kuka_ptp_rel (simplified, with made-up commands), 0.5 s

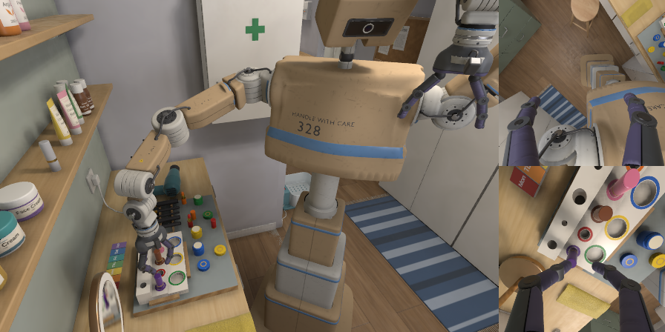R joints 74 37 -98 49 -66 5 -57, 453 -411 910, 1 6 -100, -94 33 1, 31, tips 0 -24 146, 0 23 147. L joints -2 146 71 125 -74 77 -90, 170 227 1387, 0 0 -100, 0 -100 0, 126, tips 0 75 146, 0 -74 147. Torso joints 652. Base. Camera 844 52 1620, -78 -32 -54, -38 93 -1

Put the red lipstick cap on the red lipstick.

R: PTP_REL {A1 -6.70, A2 20.67, A3 6.38, A4 42.90, A5 -1.62, A6 -15.44, A7 27.11}
R: GRIP(30.7)
L: PTP_REL {A1 -0.13, A2 0.12, A3 -0.16, A4 -0.16, A5 -0.08, A6 -0.13, A7 -0.24}
